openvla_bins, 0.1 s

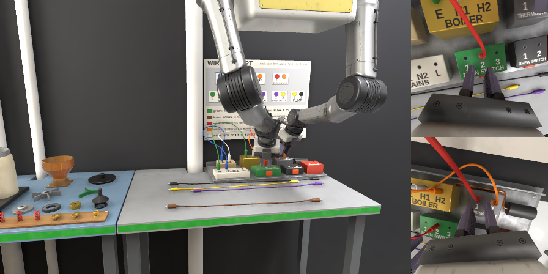R 349 59 1182, -23 79 57, 88 -9 47, 21. L 245 100 1064, 9 78 62, 98 4 -19, 21. Base. Camera 368, 0 -98 -19

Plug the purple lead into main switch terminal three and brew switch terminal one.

132 121 116 124 124 118 70 122 126 114 122 132 134 70 128 128 128
